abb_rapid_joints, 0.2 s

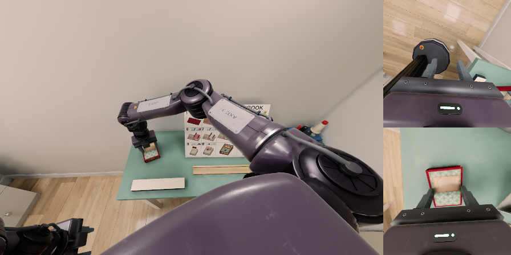R joints 84 -2 -114 55 -66 9 -25, 543 4 845, 0 0 -100, -9 -100 0, 68. L joints 103 85 -125 143 -75 -17 45, 252 283 919, 0 0 -100, 98 -19 0, 50. Torso joints 777. Base. Head -29 52. Camera 122 -33 1482, 54 -30 -79, -48 -88 0
T_ROB_R: MoveAbsJ [84.1,-1.6,-114.5,55.1,-66.4,8.7,-25.0], vmax, fine, tool0;
T_ROB_R: g_MoveTo 68.0;
T_ROB_L: MoveAbsJ [102.5,85.1,-125.0,143.4,-75.3,-17.3,44.8], vmax, fine, tool0;
T_ROB_L: g_MoveTo 50.0;
Set_torso [777.5];
Set_base [0.0,0.0,0.0];
Set_head [-28.5,51.6];

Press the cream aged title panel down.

T_ROB_R: MoveAbsJ [84.1,-2.8,-115.0,51.8,-66.6,10.3,-26.6], vmax, fine, tool0;
Set_base [0.0,-0.1,0.0];
Set_head [-28.4,51.6];
